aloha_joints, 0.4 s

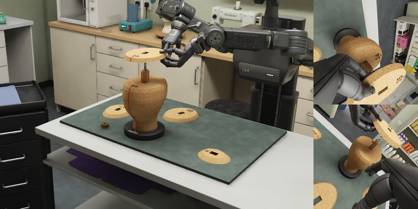R joints 145 61 -121 121 90 -73 57, 469 -236 1122, -1 0 -100, 100 0 -1, 81, tips 13 -11 103, 20 88 105, 5 90 105, -8 33 55, -18 33 50. L joints 111 7 -100 64 -68 34 -8, 658 -159 1181, 48 -87 10, -14 3 99, 8, tips 13 -27 105, 17 -48 106, 4 -47 105, -10 -45 102, -23 -43 92. Torso joints 673. Base. Camera 1923 733 1591, -76 -54 -36, -59 81 2
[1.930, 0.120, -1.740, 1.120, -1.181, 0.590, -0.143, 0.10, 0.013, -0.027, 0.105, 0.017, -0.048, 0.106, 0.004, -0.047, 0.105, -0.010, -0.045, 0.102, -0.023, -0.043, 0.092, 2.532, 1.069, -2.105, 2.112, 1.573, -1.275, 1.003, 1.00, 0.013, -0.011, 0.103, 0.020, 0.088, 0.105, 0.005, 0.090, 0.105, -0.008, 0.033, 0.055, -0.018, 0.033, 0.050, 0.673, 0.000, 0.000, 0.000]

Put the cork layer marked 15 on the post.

[1.892, 0.135, -1.761, 1.156, -1.210, 0.528, -0.140, 0.00, 0.012, -0.043, 0.100, 0.017, -0.037, 0.102, 0.003, -0.044, 0.104, -0.010, -0.043, 0.102, -0.023, -0.043, 0.092, 2.530, 1.067, -2.105, 2.109, 1.573, -1.274, 1.002, 1.00, 0.013, -0.010, 0.103, 0.020, 0.089, 0.104, 0.005, 0.089, 0.105, -0.009, 0.033, 0.055, -0.018, 0.032, 0.050, 0.673, 0.000, 0.000, 0.000]
